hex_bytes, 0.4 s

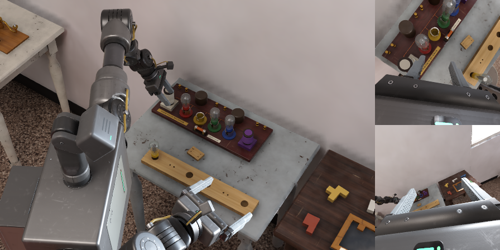R 72 1077 695, 66 32 69, 69 12 -72, 110. L -98 1630 1534, 47 88 -7, -18 1 -98, 59. Base. Camera 1798, -1 76 65, 100 1 0

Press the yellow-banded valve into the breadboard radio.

8008008008008008000005FBC9D7778D57FA66677B800800800
